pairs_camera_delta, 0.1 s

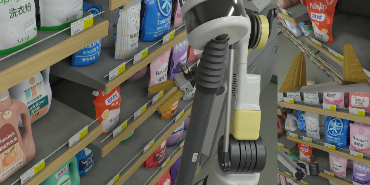R 59 35 1610, -86 50 10, -24 -58 78, 111. Camera 1054, 9 -81 -57

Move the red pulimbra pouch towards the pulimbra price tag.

position x=+7 y=+0 z=-1 rotation rx=+0.1 ry=+0.6 rz=-0.8
